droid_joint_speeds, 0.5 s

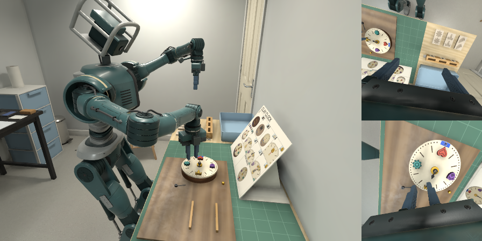R joints 85 36 -97 106 -96 82 -49, 429 -121 920, 0 1 -100, 87 50 0, 26. L joints 116 50 -91 104 -69 104 -124, 419 225 1158, -1 0 -100, 0 100 0, 110. Torso joints 420. Base. Camera 490 -903 1420, -13 91 -39, 99 14 -1

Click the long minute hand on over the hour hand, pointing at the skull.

[0.00, 0.46, -0.20, 0.44, -0.15, -0.15, -1.71, 0.77, 0.00, 0.00, 0.00, 0.00, 0.00, 0.00, 0.00, 0.00, 0.001, 0.000, 0.000, 0.000]
